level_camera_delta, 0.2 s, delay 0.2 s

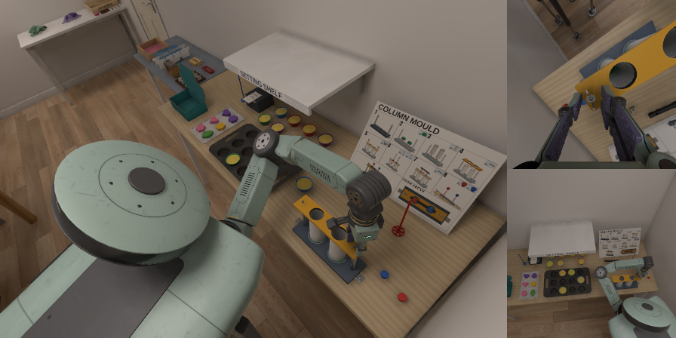R 156 760 365, 0 100 -1, -5 1 100, 32. Base. Camera 1764, -13 73 67, 98 18 0

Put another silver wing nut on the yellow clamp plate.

R509470498 B500500500
